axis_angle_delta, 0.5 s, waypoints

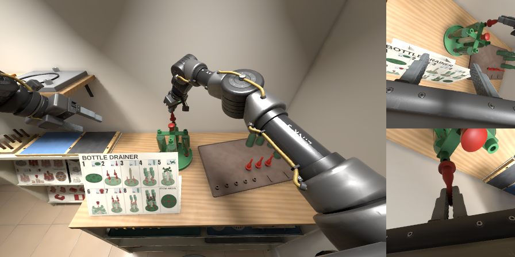R 763 9 322, 40 30 -87, -60 80 0, 9. L 536 286 434, 44 -37 -82, -1 -91 41, 76. Base. Head -9 40. Camera 134 -13 711, 75 -12 -65, -15 -99 0

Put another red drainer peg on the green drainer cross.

right position: 0.1 0.0 -1.4; rotation: 0.84 -0.49 -0.23 0.1; gripper: 0.0
left position: 0.0 0.0 0.0
base: 0.0 0.0 0.0
